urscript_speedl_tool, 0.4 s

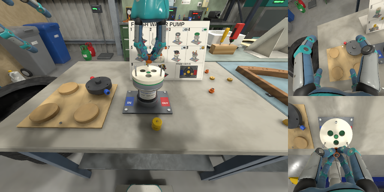R 14 97 280, 0 100 0, 70 0 -72, 12, tips 0 -11 123, 14 0 123, 0 14 123, -13 0 123. L -308 29 294, -4 71 71, 88 -30 36, 122, tips 0 68 123, 68 0 123, 0 -67 124, -68 0 123. Base. Head 1 42. Camera 313, 0 67 74, 100 0 0

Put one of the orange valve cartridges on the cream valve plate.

speedl(in_tool([0.003, -0.003, 0.038, 0.00, 0.00, 0.00]), a=5) # right
rq_move(255) # right
set_thumb([0.000, 0.000, 0.000]) # right
set_index([0.000, 0.000, 0.000]) # right
set_middle([0.000, 0.000, 0.000]) # right
set_ring([0.000, 0.000, 0.000]) # right
speedl(in_tool([0.000, 0.000, 0.000, 0.00, 0.00, 0.00]), a=5) # left
rq_move(7) # left
set_thumb([0.000, 0.000, 0.000]) # left
set_index([0.000, 0.000, 0.000]) # left
set_middle([0.000, 0.000, 0.000]) # left
set_ring([0.000, 0.000, 0.000]) # left
set_base([0.000, 0.000, 0.000])
set_head([0.00, 0.00])
